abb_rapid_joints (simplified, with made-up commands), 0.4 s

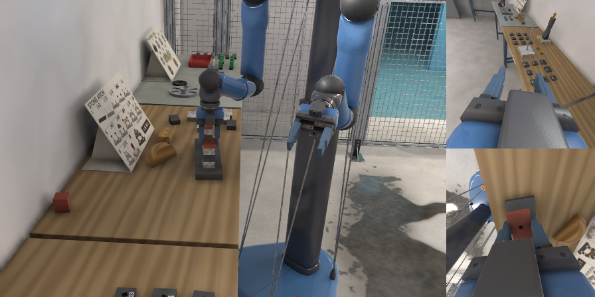R joints -17 -9 122 0 -113 -36, 355 -132 149, 0 1 -100, 80 -60 0, 43. L joints 22 -8 136 0 -60 0, 510 390 367, 86 35 -37, 38 -93 0, 62. Torso joints 832. Base. Camera 1286 937 796, -62 -66 -43, -74 67 3
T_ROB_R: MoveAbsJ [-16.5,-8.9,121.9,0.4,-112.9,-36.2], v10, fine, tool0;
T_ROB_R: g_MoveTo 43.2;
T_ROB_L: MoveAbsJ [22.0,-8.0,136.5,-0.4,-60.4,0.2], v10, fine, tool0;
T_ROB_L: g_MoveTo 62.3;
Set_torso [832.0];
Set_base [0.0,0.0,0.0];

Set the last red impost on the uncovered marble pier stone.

T_ROB_R: MoveAbsJ [-16.0,-9.7,123.4,-0.1,-113.6,-35.7], v30, fine, tool0;
T_ROB_R: g_MoveTo 34.7;
Set_base [0.0,-0.1,0.0];
